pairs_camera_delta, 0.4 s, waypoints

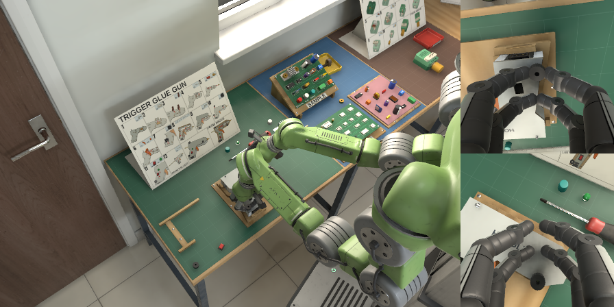R 70 19 1452, -49 32 81, 39 -75 53, 6, tips 18 -11 147, 18 10 146, -18 12 147, -18 -11 147. L 51 163 1358, -3 53 85, -86 41 -29, 13, tips 19 14 146, 18 -15 146, -18 -6 143, -18 6 143. Base. Camera 2009, 0 -58 -81

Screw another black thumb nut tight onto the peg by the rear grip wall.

R: position x=+1 y=+4 z=+5 rotation rx=-0.1 ry=+0.2 rz=-0.1 grip=+1 thumb thumb_x=+0 thumb_y=+0 thumb_z=+0 index index_x=+0 index_y=+0 index_z=+0 middle middle_x=+0 middle_y=+5 middle_z=+2 ring ring_x=+0 ring_y=-7 ring_z=+3 | L: position x=+16 y=-1 z=+2 rotation rx=+0.2 ry=+30.5 rz=+42.2 grip=-13 thumb thumb_x=+0 thumb_y=-9 thumb_z=-3 index index_x=-2 index_y=+14 index_z=-5 middle middle_x=+0 middle_y=+4 middle_z=-1 ring ring_x=+0 ring_y=-4 ring_z=-2 | base forward=+0 left=+0 turn_left=+0.0
